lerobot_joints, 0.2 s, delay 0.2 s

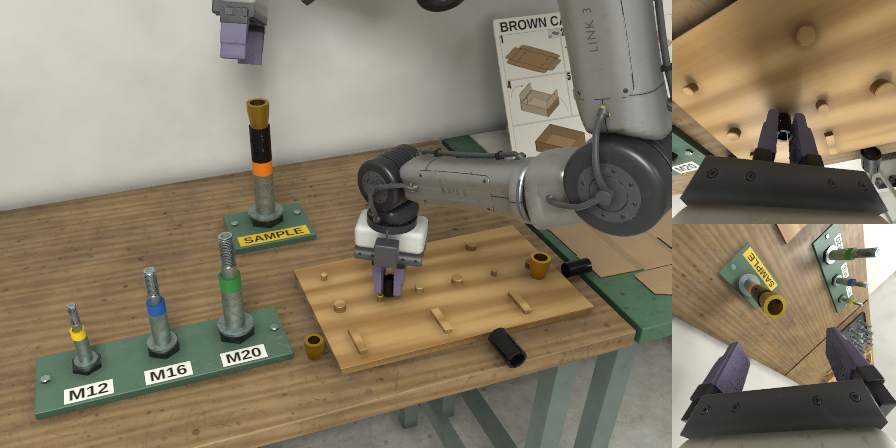R joints 31 10 -41 91 49 -94 31, 481 -1 301, -8 41 -91, -25 87 41, 94. L joints -26 4 -21 99 -5 -73 121, 182 136 43, 0 0 -100, -99 -16 0, 17. Torso joints 653. Base. Camera -68 915 672, 33 -77 -55, -92 -39 -1
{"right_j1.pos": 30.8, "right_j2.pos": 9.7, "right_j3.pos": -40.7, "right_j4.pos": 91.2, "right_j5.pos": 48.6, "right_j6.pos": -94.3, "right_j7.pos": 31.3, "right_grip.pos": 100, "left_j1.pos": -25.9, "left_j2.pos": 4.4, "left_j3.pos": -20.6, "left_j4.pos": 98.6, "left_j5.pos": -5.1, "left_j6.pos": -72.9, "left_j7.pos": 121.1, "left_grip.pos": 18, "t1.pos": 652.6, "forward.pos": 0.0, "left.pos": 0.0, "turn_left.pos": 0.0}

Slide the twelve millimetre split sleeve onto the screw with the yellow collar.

{"right_j1.pos": 30.9, "right_j2.pos": 9.6, "right_j3.pos": -40.7, "right_j4.pos": 91.2, "right_j5.pos": 48.6, "right_j6.pos": -94.4, "right_j7.pos": 31.3, "right_grip.pos": 100, "left_j1.pos": -26.6, "left_j2.pos": 8.6, "left_j3.pos": -18.1, "left_j4.pos": 112.2, "left_j5.pos": -0.5, "left_j6.pos": -84.2, "left_j7.pos": 118.7, "left_grip.pos": 12, "t1.pos": 652.0, "forward.pos": 0.0, "left.pos": 0.0, "turn_left.pos": 0.0}
